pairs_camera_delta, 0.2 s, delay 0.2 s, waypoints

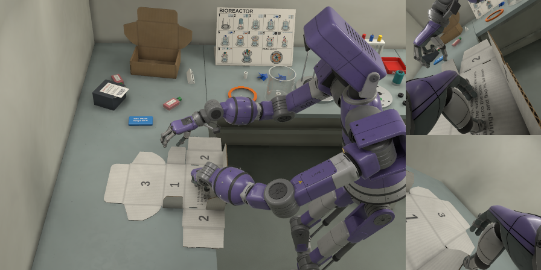R -127 36 1821, -47 69 55, -81 -9 -58, 52, tips 12 13 124, 24 79 125, 6 80 126, -10 40 66. L -1 212 1734, -4 75 66, 29 64 -71, 49, tips 15 -15 124, 24 -78 125, 6 -80 125, -10 -40 66. Base. Camera 2137, 4 -74 -67

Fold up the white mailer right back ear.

R: position x=-2 y=+4 z=-1 rotation rx=-0.4 ry=+0.1 rz=-0.1 grip=-4 thumb thumb_x=+10 thumb_y=+4 thumb_z=+1 index index_x=+0 index_y=+0 index_z=+0 middle middle_x=+1 middle_y=+1 middle_z=+0 ring ring_x=-1 ring_y=+0 ring_z=+0 | L: position x=+0 y=+15 z=+9 rotation rx=-2.1 ry=+0.0 rz=-0.6 grip=+8 thumb thumb_x=-1 thumb_y=+0 thumb_z=+0 index index_x=+0 index_y=-13 index_z=+0 middle middle_x=+1 middle_y=-5 middle_z=+2 ring ring_x=-1 ring_y=+0 ring_z=+0 | base forward=+0 left=+0 turn_left=+0.0
